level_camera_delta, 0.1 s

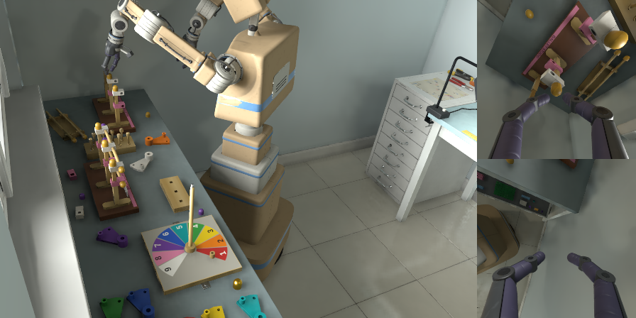R -197 869 1968, -33 93 16, -61 -34 72, 35, tips 0 -27 146, 0 25 146. L -473 821 1718, -27 95 12, -35 2 -94, 20, tips 0 18 146, 0 -19 146. Base. Camera 1051, 5 58 81, 100 -9 0

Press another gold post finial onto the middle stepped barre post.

R500500500500500500499t500500500i500500500 L500500500500500500492t500495500i500504500 B500500500
